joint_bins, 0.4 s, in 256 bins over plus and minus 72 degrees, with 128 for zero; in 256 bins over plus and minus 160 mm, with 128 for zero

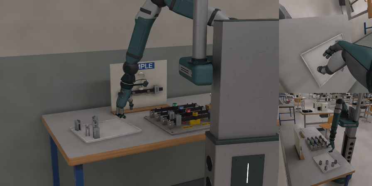R joints -58 57 104 4 -75, 347 403 107, 52 -26 -81, -47 71 -53, 43, tips 15 18 124, 21 76 126, 5 76 125. Torso joints 817. Base. Camera -1288 591 593, 96 -15 -23, -16 -99 -1

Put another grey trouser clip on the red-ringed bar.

113 141 94 165 77 116 128 128 128 128 128 128 128 128 128 128 128 128 128
